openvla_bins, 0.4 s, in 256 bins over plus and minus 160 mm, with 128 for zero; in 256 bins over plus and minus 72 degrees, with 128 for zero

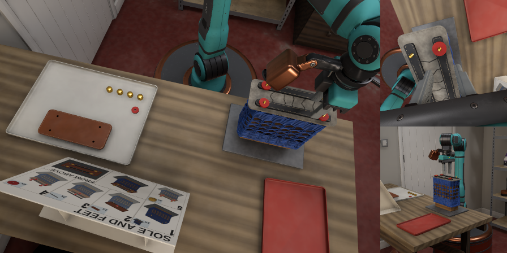R 314 -51 625, -5 40 91, -23 89 -40, 39. Base. Camera 826, 5 -40 -91

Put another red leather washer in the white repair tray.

142 133 131 128 128 128 90 128 128 128
